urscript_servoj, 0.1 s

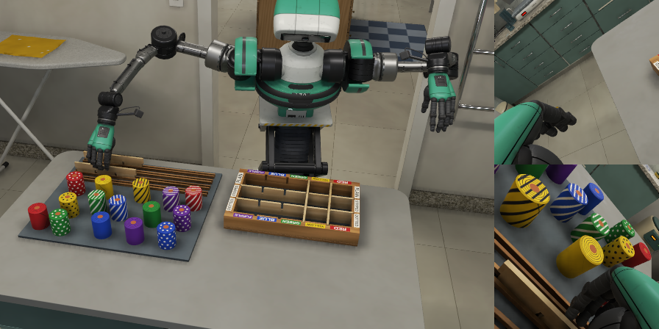R joints 67 112 -77 89 113 -36 -28, 381 -667 58, -2 -12 -99, 100 -6 -1, 11, tips 15 34 124, 21 60 126, 4 61 126, -12 62 121, -28 63 109. L joints 110 90 -64 119 89 -88 29, 443 363 293, 0 0 -100, -100 0 0, 96, tips 15 12 123, 21 -106 124, 4 -106 125, -13 -107 122, -28 -104 102. Torso joints 188. Base. Camera 1873 -212 1057, -83 1 -55, 0 100 2
servoj([1.1723, 1.9498, -1.3394, 1.5588, 1.9783, -0.6230, -0.4954]) # right
rq_move(226) # right
set_thumb([0.015, 0.034, 0.124]) # right
set_index([0.021, 0.060, 0.126]) # right
set_middle([0.004, 0.061, 0.126]) # right
set_ring([-0.012, 0.062, 0.121]) # right
set_little([-0.028, 0.063, 0.109]) # right
servoj([1.9190, 1.5673, -1.1185, 2.0810, 1.5496, -1.5361, 0.5139]) # left
rq_move(0) # left
set_thumb([0.015, 0.012, 0.123]) # left
set_index([0.021, -0.106, 0.124]) # left
set_middle([0.004, -0.106, 0.125]) # left
set_ring([-0.013, -0.107, 0.122]) # left
set_little([-0.028, -0.104, 0.102]) # left
set_torso([0.188])
set_base([0.000, 0.000, 0.0000])

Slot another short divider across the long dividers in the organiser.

servoj([1.1702, 1.9400, -1.3603, 1.5544, 1.9834, -0.5990, -0.5033]) # right
rq_move(250) # right
set_thumb([0.015, 0.039, 0.124]) # right
set_index([0.021, 0.054, 0.126]) # right
set_middle([0.004, 0.055, 0.126]) # right
set_ring([-0.012, 0.058, 0.121]) # right
set_little([-0.028, 0.058, 0.109]) # right
set_base([0.000, 0.000, -0.0002])
